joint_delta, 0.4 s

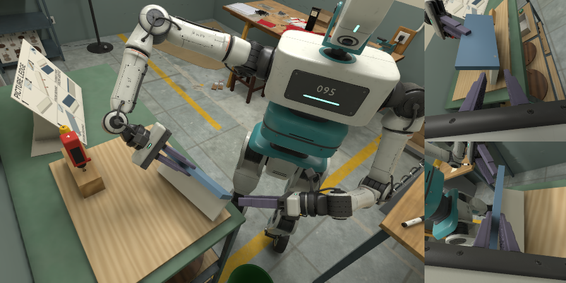R joints -49 118 12 89 -11 75 -73, 366 -305 148, -21 77 -60, 71 -30 -63, 15. L joints 16 12 -34 111 -115 70 -89, 372 -111 101, 3 -89 -46, -73 29 -62, 40. Torso joints 391. Base. Camera 814 -132 757, -69 -17 -70, -34 93 10

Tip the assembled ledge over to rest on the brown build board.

R686433391625387369491485 L508513511524514516519500 B500500500
